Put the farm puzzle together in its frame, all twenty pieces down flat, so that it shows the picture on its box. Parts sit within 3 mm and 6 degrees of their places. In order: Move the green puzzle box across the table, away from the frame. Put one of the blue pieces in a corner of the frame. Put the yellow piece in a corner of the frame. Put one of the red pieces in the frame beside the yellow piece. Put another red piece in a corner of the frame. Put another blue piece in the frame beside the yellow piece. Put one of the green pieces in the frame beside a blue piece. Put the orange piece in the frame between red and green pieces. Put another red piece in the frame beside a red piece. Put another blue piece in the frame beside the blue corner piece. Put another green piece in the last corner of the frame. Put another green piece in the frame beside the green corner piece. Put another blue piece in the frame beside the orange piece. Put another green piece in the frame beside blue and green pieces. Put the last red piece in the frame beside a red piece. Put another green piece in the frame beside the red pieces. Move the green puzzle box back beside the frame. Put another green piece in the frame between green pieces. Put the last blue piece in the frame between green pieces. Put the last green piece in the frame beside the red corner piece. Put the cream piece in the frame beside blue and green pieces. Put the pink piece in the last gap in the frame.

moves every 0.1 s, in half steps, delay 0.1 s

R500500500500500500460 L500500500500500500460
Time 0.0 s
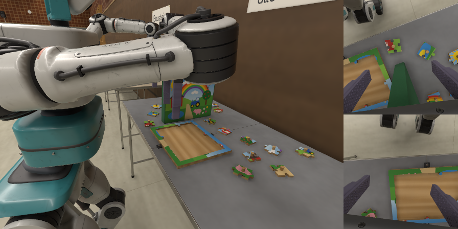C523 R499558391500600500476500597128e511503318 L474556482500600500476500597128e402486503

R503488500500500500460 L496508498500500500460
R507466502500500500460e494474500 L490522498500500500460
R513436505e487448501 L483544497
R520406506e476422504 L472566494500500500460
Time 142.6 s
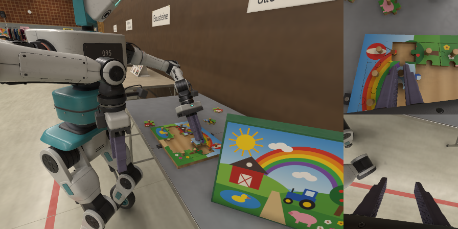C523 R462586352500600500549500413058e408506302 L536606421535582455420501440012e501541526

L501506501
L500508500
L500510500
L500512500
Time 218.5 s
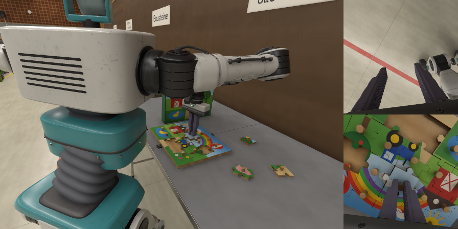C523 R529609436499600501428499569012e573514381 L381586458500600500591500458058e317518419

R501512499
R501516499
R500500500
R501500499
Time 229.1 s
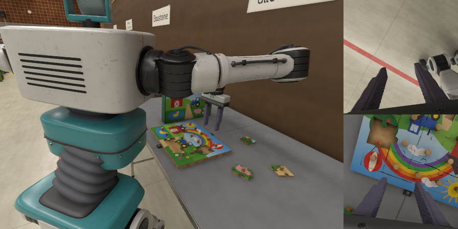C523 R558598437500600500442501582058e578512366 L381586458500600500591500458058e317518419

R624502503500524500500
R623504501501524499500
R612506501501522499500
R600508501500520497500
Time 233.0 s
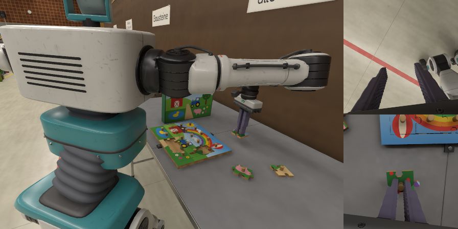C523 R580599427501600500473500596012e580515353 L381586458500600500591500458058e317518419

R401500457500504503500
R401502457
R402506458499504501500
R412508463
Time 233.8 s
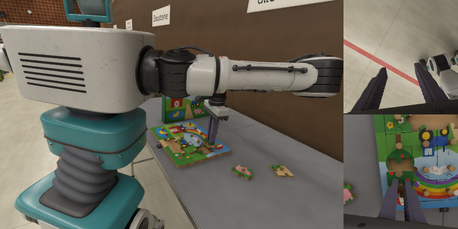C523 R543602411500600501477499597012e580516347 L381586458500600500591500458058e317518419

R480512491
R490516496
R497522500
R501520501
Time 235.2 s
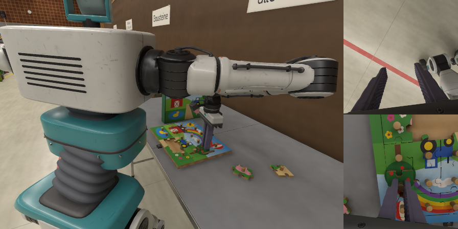C523 R540609409500600500477500597012e580518350 L381586458500600500591500458058e317518419

R500510500
R500510500
R500508500
R500502500
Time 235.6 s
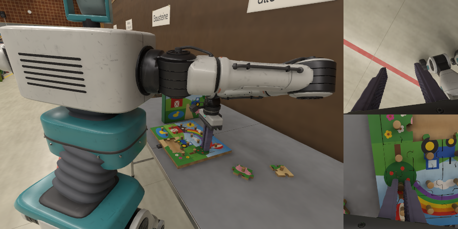C523 R540611409500600500477500597012e580518350 L381586458500600500591500458058e317518419

R500500500500500500518
hold
hold
hold
hold
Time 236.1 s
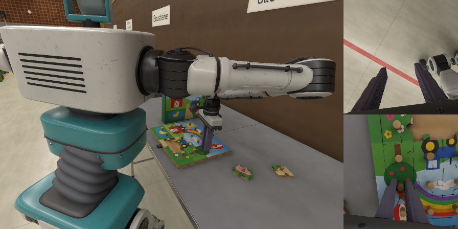C523 R540611409500600500477500597030e580518350 L381586458500600500591500458058e317518419

hold
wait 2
R500474500
R504450499500500500528
R514448495
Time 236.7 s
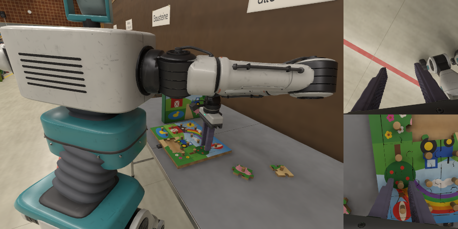C523 R541605409500600501477499597030e580517348 L381586458500600500591500458058e317518419

R529456489
R549468481
R570480475
R587490467
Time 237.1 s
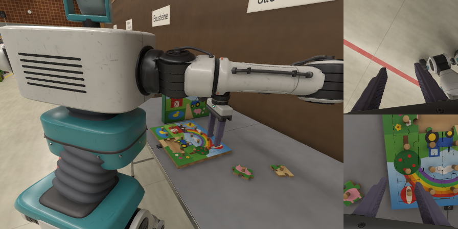C523 R551598405499600501477499597058e579518336 L381586458500600500591500458058e317518419

R598496464
R603500463
R604502461e480516453
R604502461e485514461
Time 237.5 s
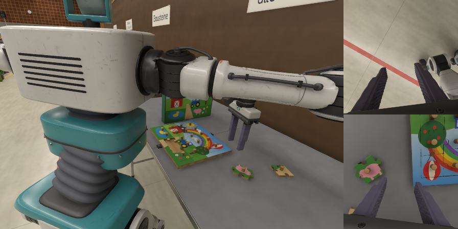C523 R574598397499600500477499597058e575521322 L381586458500600500591500458058e317518419

R604500464e488512473
R604502461
R603504463
R594506465
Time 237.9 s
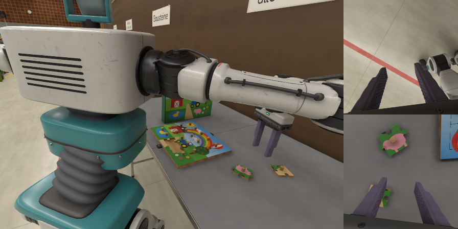C523 R597598389499600501477499597058e573523318 L381586458500600500591500458058e317518419

R583510471
R567512477499500496500
R550514483
R534512489
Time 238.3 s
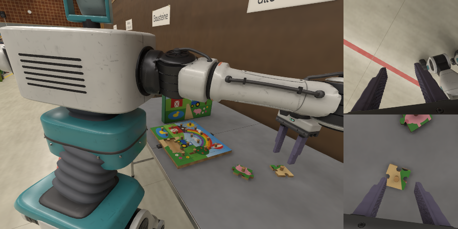C523 R612601383499600500477500597058e574522319 L381586458500600500591500458058e317518419

R521508493
R510504496
R503502500
hold
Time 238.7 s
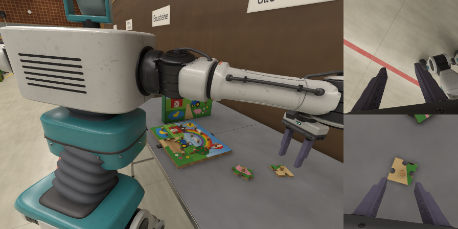C523 R615602382500600500477500597058e574522320 L381586458500600500591500458058e317518419

hold
R492512500500500500467
R483526497
R482534498
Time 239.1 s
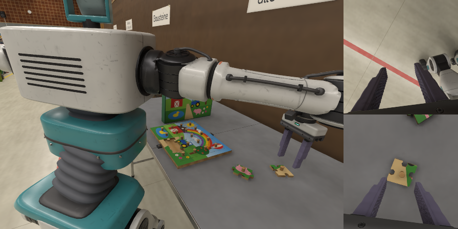C523 R613605382500600500477500597058e574522320 L381586458500600500591500458058e317518419

R484534498
R489530500
R494524500e497506500
R499516501
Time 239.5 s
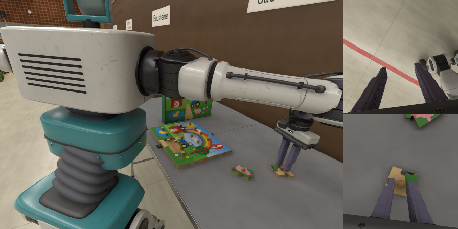C523 R611611382500600500477500597025e574522320 L381586458500600500591500458058e317518419

R500510500
hold
hold
R500500500500500500475
hold
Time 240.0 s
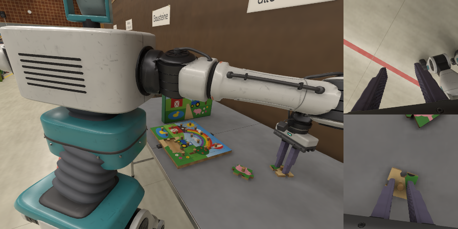C523 R611613382500600500477500597025e574522320 L381586458500600500591500458058e317518419

hold
hold
hold
hold
R500480500
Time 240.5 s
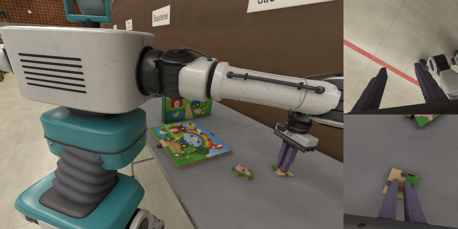C523 R611613382500600500477500597012e574522320 L381586458500600500591500458058e317518419

R499460501
R487446504500510500500
R471440511500522500500
R451454519500536500500
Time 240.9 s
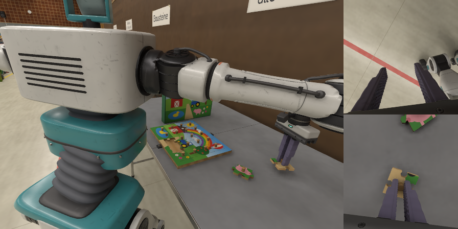C523 R608602383501600500485500599012e573523317 L381586458500600500591500458058e317518419

R432476527500550503500
R413492533500562503500e500506503
R402498539500572503500
R397498540501576501500
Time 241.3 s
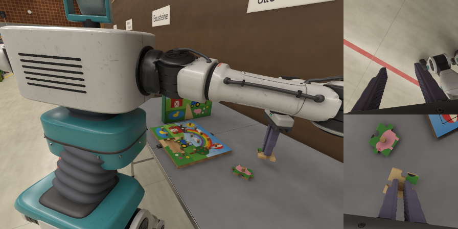C523 R589598390501600500531500595012e573523317 L381586458500600500591500458058e317518419

R396500539501576501500
R397500540500576503500
R396500542500576503500
R396502542501576501500
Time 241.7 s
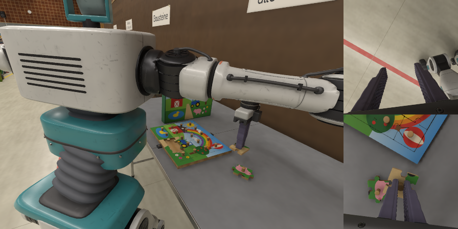C523 R566598399501600499578500562012e576520326 L381586458500600500591500458058e317518419

R397500540501578501500
R397500540501578504500
R396500542501576504500e512478594
R397500540501576501500e505472609
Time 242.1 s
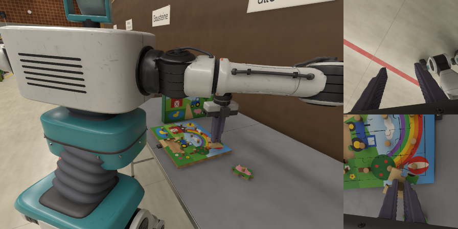C523 R543598408500600500600500508012e580516344 L381586458500600500591500458058e317518419

R397500540501578501500e498476613
R397502540500578503500e488482617
R399504539500576503500
R407506536501570501500
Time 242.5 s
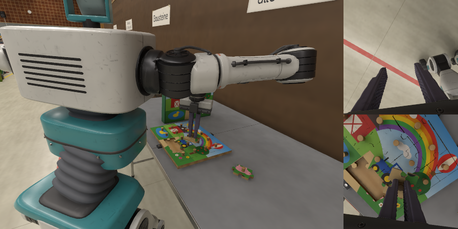C523 R520599417500600499587499451012e577512372 L381586458500600500591500458058e317518419

R417510532501562501500
R433516525501550501500
R450520520501538501500
R467518515501526501500
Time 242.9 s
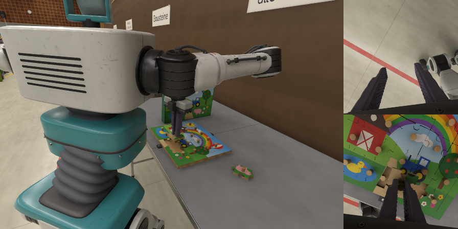C523 R505602422500600500562500422012e569514389 L381586458500600500591500458058e317518419

R480516508500514500500e487504524
R491520503500506500500e491504514
R499522501
R501518499
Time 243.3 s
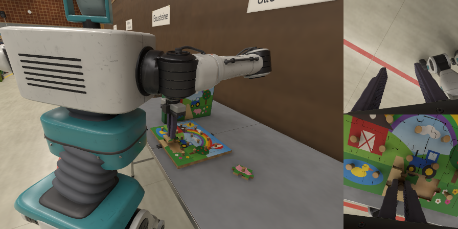C523 R502606423500600500557500418012e567516393 L381586458500600500591500458058e317518419

R500510500
R500504500
R500502500
hold
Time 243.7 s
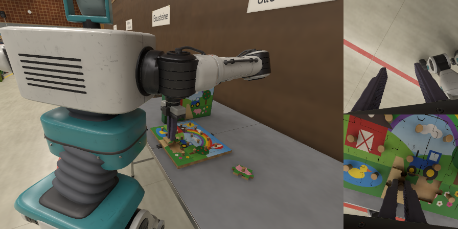C523 R502608423500600500557500418012e567517393 L381586458500600500591500458058e317518419

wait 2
R500500500
R500502500
R500506500
R500508500
R501508501
R500510500
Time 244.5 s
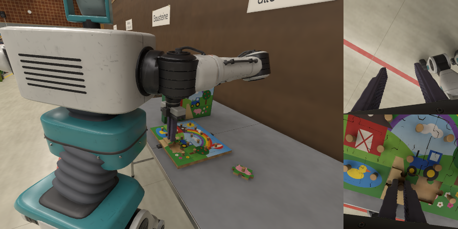C523 R502609423500600500557500418012e567517393 L381586458500600500591500458058e317518419

R500514500
R497514500
R499494499
hold
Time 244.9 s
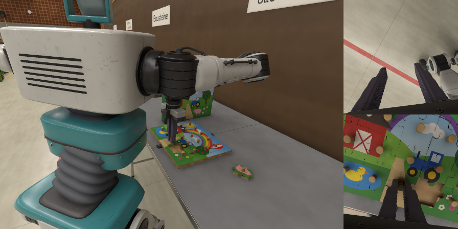C523 R502611424501600500557500418012e567518394 L381586458500600500591500458058e317518419

hold
hold
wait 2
R500502500
R500504500
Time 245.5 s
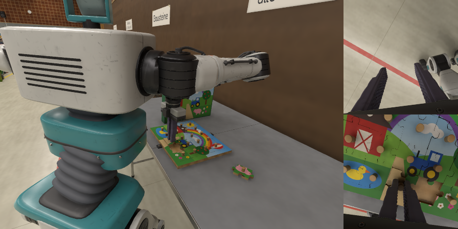C523 R502610424500600500557500418012e567518393 L381586458500600500591500458058e317518419

R500506500
R499506499
R499506499
R500506500
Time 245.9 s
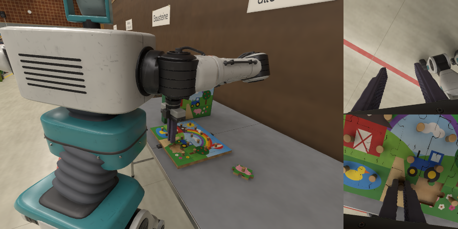C523 R502611424500600500557500418012e566519394 L381586458500600500591500458058e317518419

R500506500
R500508500
hold
R500506500
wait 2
R501506499
R500506497
R499504499
R497506500
hold
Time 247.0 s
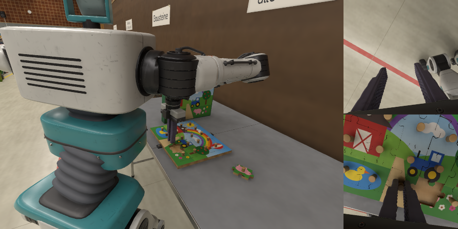C523 R502611424501600500557500418012e566519394 L381586458500600500591500458058e317518419

hold
R499506501
R500506503
hold
R500504503
R503504503
R503506500
R504506499
hold
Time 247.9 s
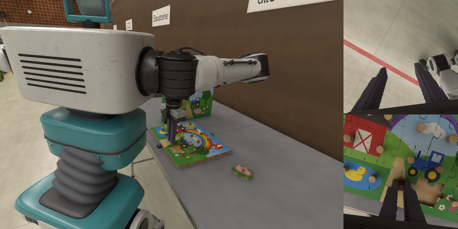C523 R502611424500600500557500418012e567519394 L381586458500600500591500458058e317518419

R504506496500502500500
R503506494
R502506493
R499506493
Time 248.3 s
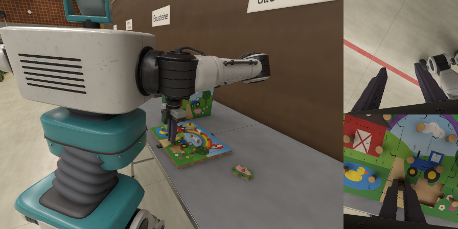C523 R503611423500600501556500417012e567519393 L381586458500600500591500458058e317518419

R497506494
R496506496
R494506497
R490506498
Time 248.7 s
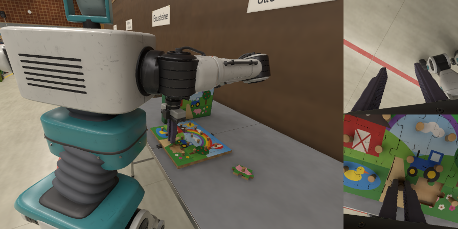C523 R503611423501600501556500417012e567519393 L381586458500600500591500458058e317518419

hold
R490506501
R490506504
R493506504
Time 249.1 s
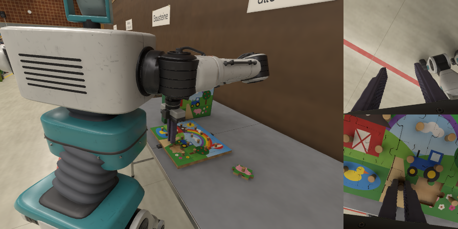C523 R502611423502600500556499417012e566519394 L381586458500600500591500458058e317518419

R496504501501498504500
R500504500
R501504499
R504504499
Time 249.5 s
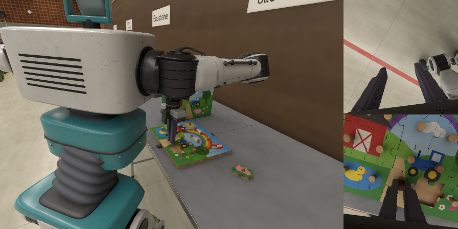C523 R502611424500600500557500418012e567519393 L381586458500600500591500458058e317518419

R504506499
hold
hold
R503506500499502499500
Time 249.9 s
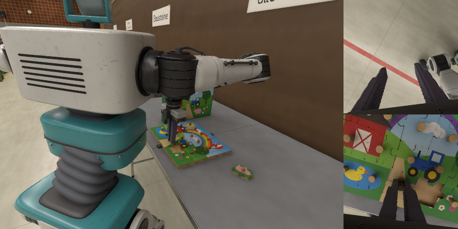C523 R502611423500600501557501418012e567519393 L381586458500600500591500458058e317518419

R504506502
R507506502
R508506503500500500500
hold
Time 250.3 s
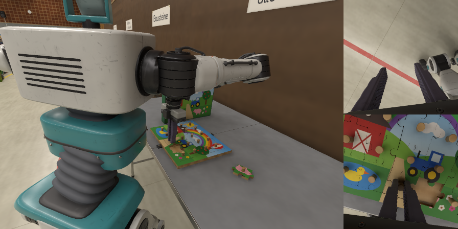C523 R503611424500600500557500418012e567519393 L381586458500600500591500458058e317518419

R508506503
hold
R510506502
R511506500
